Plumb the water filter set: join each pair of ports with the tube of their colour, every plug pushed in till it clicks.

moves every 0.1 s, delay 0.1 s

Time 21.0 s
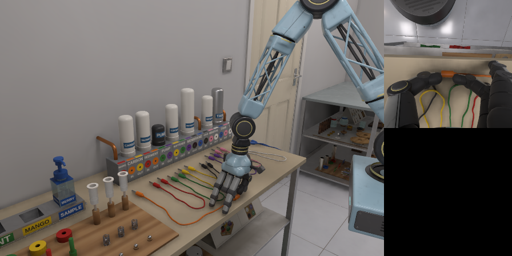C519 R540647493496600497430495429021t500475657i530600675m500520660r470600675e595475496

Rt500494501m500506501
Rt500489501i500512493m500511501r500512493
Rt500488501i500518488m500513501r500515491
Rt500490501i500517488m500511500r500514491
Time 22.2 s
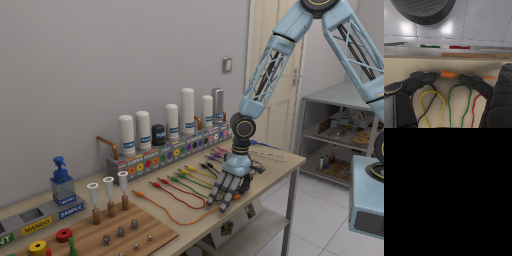C519 R541647493496600496430495428047t500463658i530622660m500533660r470620662e595475496

Rt500502501m500498500r500503497
Rt500502501m500497500
hold
Rt500501501
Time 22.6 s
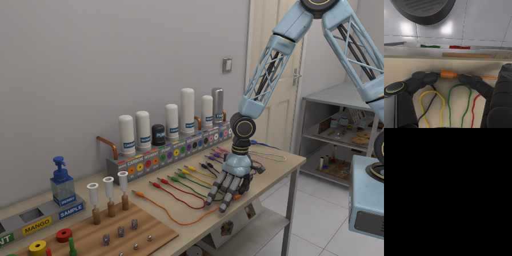C519 R541647493496600496430495428043t500466658i530622660m500532661r470624657e595475496

Rm500497499
Rm500497499
Rm500497499
Rm500497499
Rt500499501m500497499
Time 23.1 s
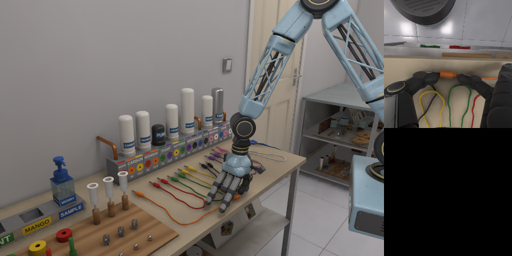C519 R541647493496600496430495428040t500468658i530622660m500531660r470625657e595475496

hold
Rt500498501
hold
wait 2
R498500501m500499500
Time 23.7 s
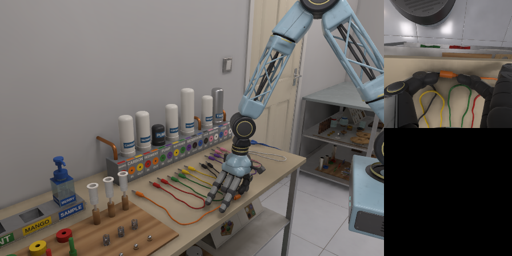C519 R541647493496600496430495428039t500467658i530622660m500529660r470625657e595475496

R492491503500499500500t500498502
R481482505502498501500
R463476509504497501500t500501500m500501500
R446478512505495501500t500504499i500503497m500499500
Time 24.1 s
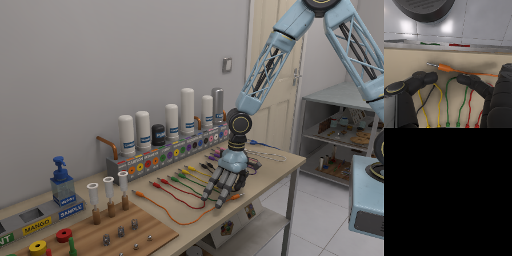C519 R535642494496600498432496427039t500466659i530622660m500529660r470625657e597474495

R435483515506494502500t500507498m500495500
R431486516506494503500t500506499
R430487515507494503500e472519501
R429489517507494503500t500503500e471521501
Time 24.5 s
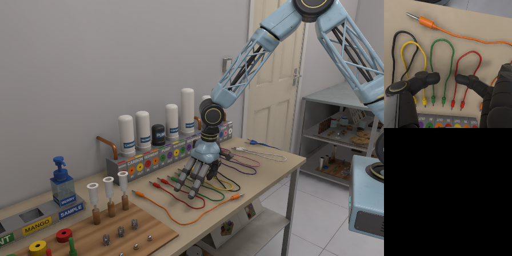C519 R508634501493600505438500422030t500472658i530621660m500525660r470625657e589477493

R429491517507494504500t500500499m500497499r500499501
R430493516506494504500t500507496i500501499m500485494r500495505
R436503515506494504500t500501500i500504496m500500501r500501500
R444515514505496503500i500503497m500504502r500501499
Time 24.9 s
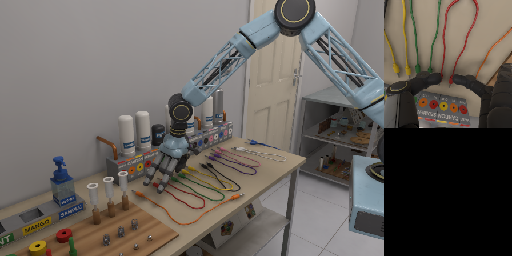C519 R478631508489598513445505417017t500475656i530620661m500516657r470623659e576488494

R461523509503498502500i500505496
R478525504502498502500r500501499
R493516503501499502500r500503497
R499506501i500504496
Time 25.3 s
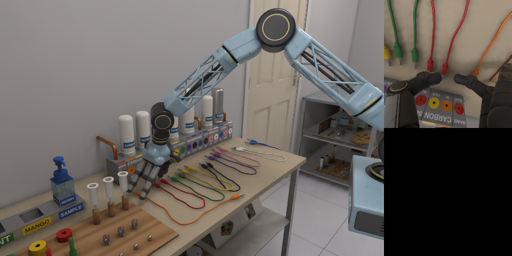C519 R464640511487598516448507415025t500474658i530622660m500523660r470622659e564500495

Ri500503497
Ri500503497
R500501500500501500500
R499506503500505500500
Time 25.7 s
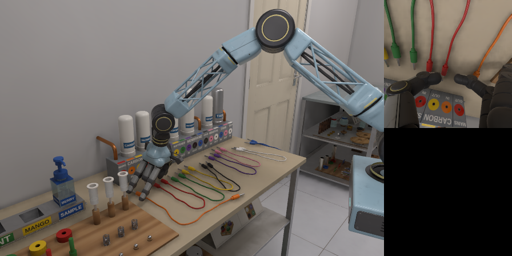C519 R464641511486598516448507415026t500474658i530622659m500523660r470622659e564501495

R499512506500509500500
R499515505500508500500
R500514503500505500500
R500510501
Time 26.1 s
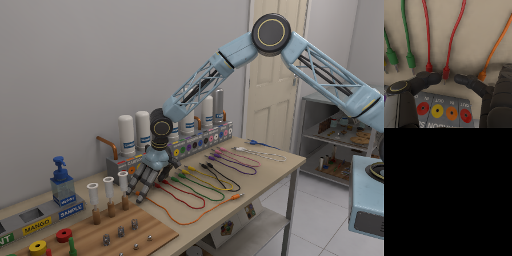C519 R463645513488598518439507421026t500474658i530622659m500523660r470622659e561504494

R500507500
R500504500501500500500i500502498
hold
R496503496i500502498
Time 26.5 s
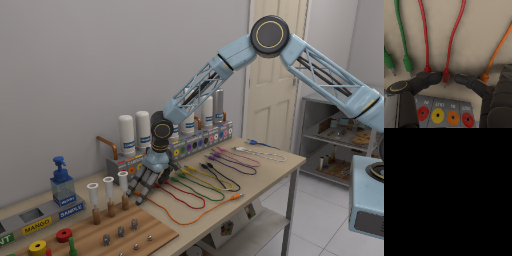C519 R463647513487598517438505421026t500474658i530624658m500523660r470622659e560505495

R493504492501500500500
R492507490497500503500i500499500
R491512489493501506500i500501499
R493512492495501505500i500507494
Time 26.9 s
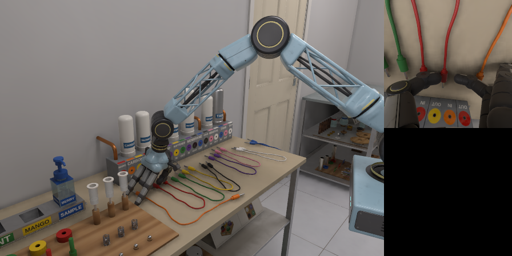C519 R461647511483598512439499421025t500474657i530616665m500523660r470622659e561506497

R495513494t500500501i500511490
Ri500515487
R497508495i500515486
Ri500516484
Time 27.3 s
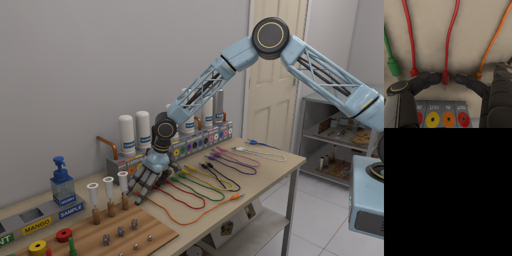C519 R461649511479598506440492420025t500475657i530613667m500523660r470622659e563507502

R496505493t500502501i500514487m500497500r500503498
R496504493t500504500i500513489m500495500
R496503494i500512490
Rt500504500m500495500
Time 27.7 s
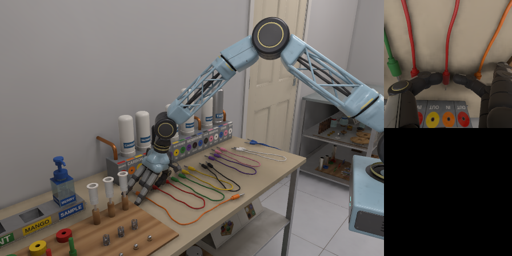C519 R461649511479598506440492420019t500477658i530612667m500520660r470624658e563507502

Rt500503500m500495500
Rt500503500m500495500
Rt500504500m500495500
Rt500501499i500512490m500497498
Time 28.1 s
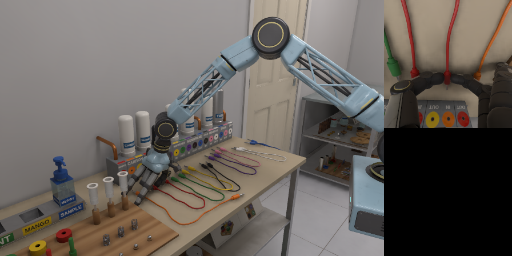C519 R460649511479597506440492420011t500480658i530612667m500515660r470624657e563506502

Rt500510494i500509492m500483489r500495504
Rt500518488i500506495m500471479r500493506
Rt500522485i500502498m500467474r500492506
Rt500521486i500501499r500492506
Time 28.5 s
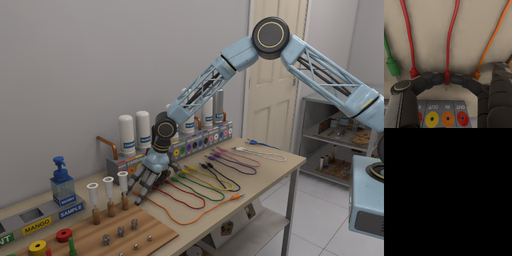C519 R460649510479597506440492420008t500482657i530610669m500513659r470619661e563506502

Rt500523485i500501499m500465473r500492506
R498506497503502498500i500501499r500492505
R498496497i500501499r500492505
R497481498r500492505
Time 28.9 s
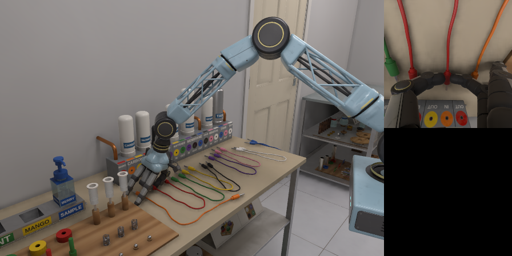C519 R460648509478598505440491421007t500482657i530607671m500513660r470609668e563506503

R496462498503502498500r500492505
R496446498502502499500r500492504
R495440500499502501500r500492504
R493439498496502503500
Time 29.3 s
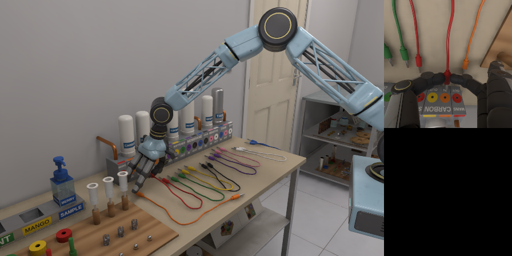C519 R458631508480598508438493422007t500482657i530603673m500513660r470600674e566500499

R492446497490502507500
R489455492483503512500e528484517
R488473492478503516500e525492523
R486492492477503519500e520505536
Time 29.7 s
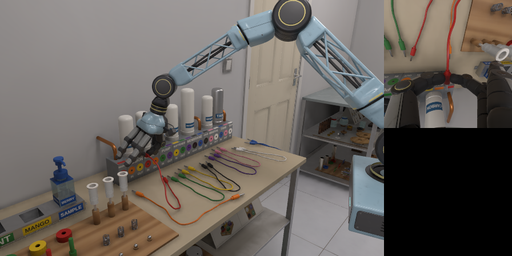C519 R454610506467594492437472427007t500482657i530603673m500513660r470596676e577491502

R486509495477503519500e517520551
R485521501480502517500e510534555
R483532505484501514500e501545553
R482541507488501511500e495552548
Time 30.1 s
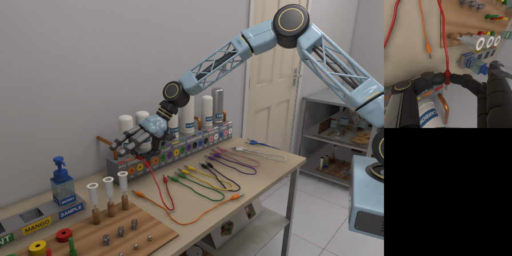C519 R447614503446578469446439442007t500482657i530603673m500513660r470596676e583497518

R486547508492501508500e493551540
R492546507496501505500e493546531
R495538504498501503500
R497527503
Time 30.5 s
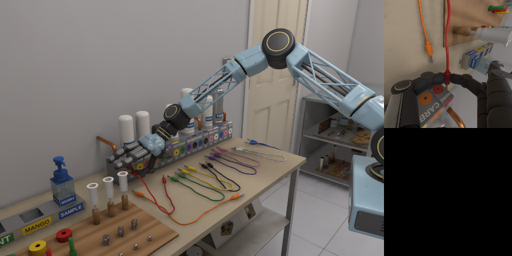C519 R442632506439569462451429449007t500482657i530603673m500513660r470596676e580516533

R499513502
hold
hold
hold
R497501505
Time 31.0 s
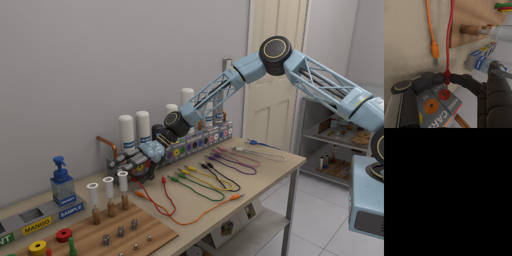C519 R441637506438568462452428450007t500482657i530603673m500513660r470596676e579523537

R495501509
R495502510500500501500
R496501507
R496501505
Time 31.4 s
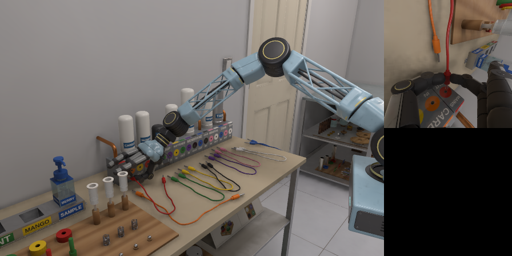C519 R439637509437568462452428450007t500482657i530603673m500513660r470596676e578525538

R495501503t500522485i500505497m500465471r500499501
R496502502
R496501503
R495500505
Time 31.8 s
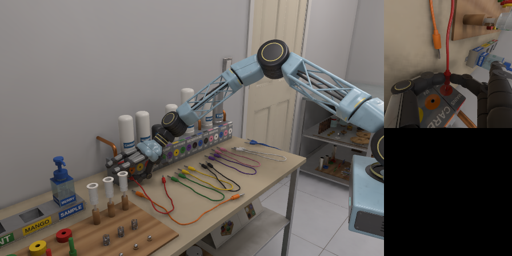C519 R437638511437568462452428450007t500482657i530606672m500513660r470595676e577526538

R494499506
R494499507
R494499507
R495499506
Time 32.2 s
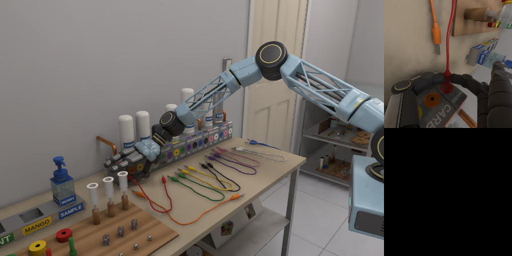C519 R435638513437568462453428450007t500482657i530608670m500513660r470595677e576528537

R496499505
R498499503
R498499503501500501500
R497499504
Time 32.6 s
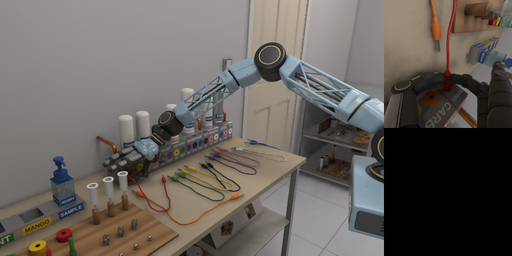C519 R434638514437568462452428450007t500482657i530608670m500513660r470595677e575529537

R497499505
R495499507
R493499508
R492499510
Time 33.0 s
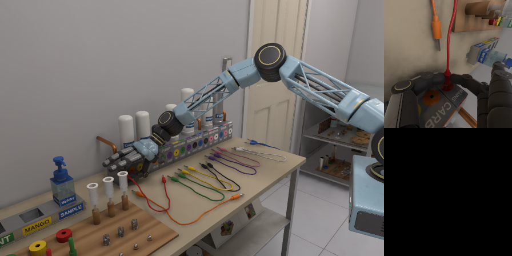C519 R433638514437568462453428449007t500482657i530608670m500513660r470595677e575529537

R491499512
R493499510
hold
R498499505
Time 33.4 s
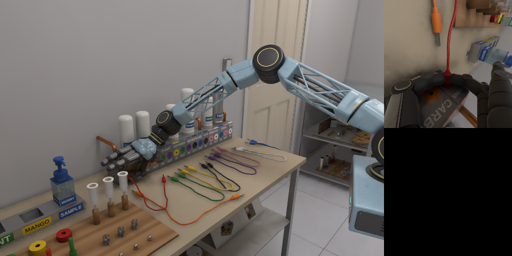C519 R431638516437568462453428449007t500482657i530608670m500513660r470595677e573531537

R499499503
R500499503
hold
hold
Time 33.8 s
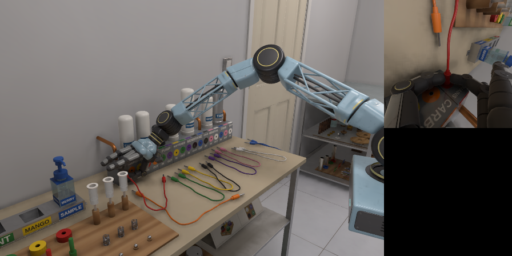C519 R431638516437568462453428449007t500482657i530608670m500513660r470595677e573531537

R501499502
R502499501t500518489m500472481
Rt500506497m500489495
R501499502t500499500m500499500
Rm500500499
Rt500499499m500500499
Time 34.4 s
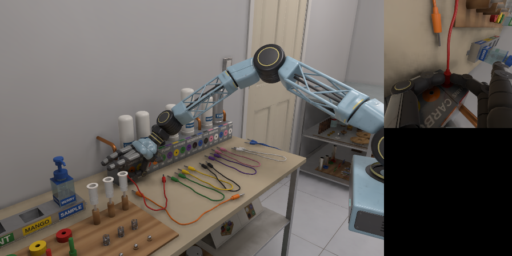C519 R432638516437568462453428449009t500481658i530608670m500514661r470595677e574530537

Rt500499500m500500499
R501498500t500497500m500502499
R503488499t500494500i500505496m500507499r500510495
R507475497501499499500t500493500i500507495m500509499r500517491
R513461495502499497500t500496500i500513490m500507500r500517490
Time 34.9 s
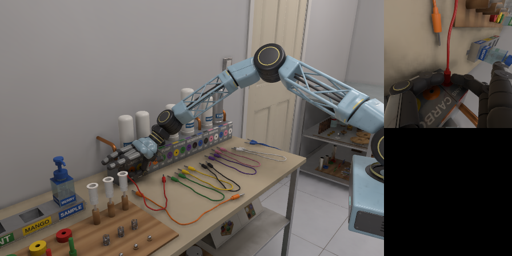C519 R432636516437568462453428449015t500479658i530608670m500517660r470597676e575529537

R518453494504499495500m500503500r500513491
R521458492508501492500i500509493r500510492e509445464
R522470489512502488500i500505496r500511491e502447453
R522477487514503486500i500504496e498451446
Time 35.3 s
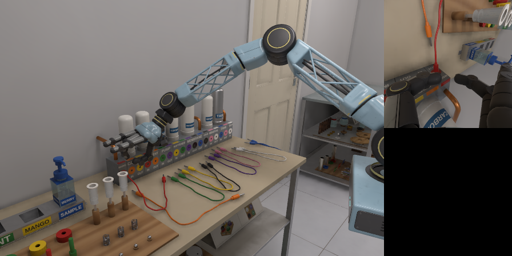C519 R439619514441574467449434445026t500475657i530620661m500524660r470616664e579510528

R525480488513507486500e500454444
R531484489511514488500i500503497r500502498e505456444
R536488488509519489500i500505496e508459444
R537497488507521491500r500501499e507466445
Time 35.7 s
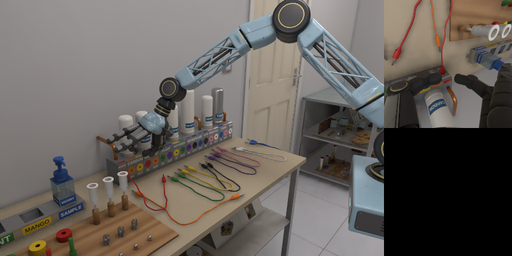C519 R450611510453587486432455442026t500474657i530621661m500524660r470624658e581491506

R537508490505523493500i500503497e504475451
R537518492503523494500e501483458
R536524492502522494500e497490466
R535529492502522494500e493496472
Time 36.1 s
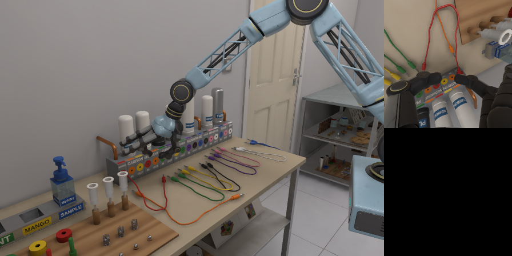C519 R466614506461592506413465465026t500474657i530625657m500524660r470625657e583479487

R536529492502523494500e492498474
R538523491502524494500e495496472
R541516490501525494500
R546510490500528494500
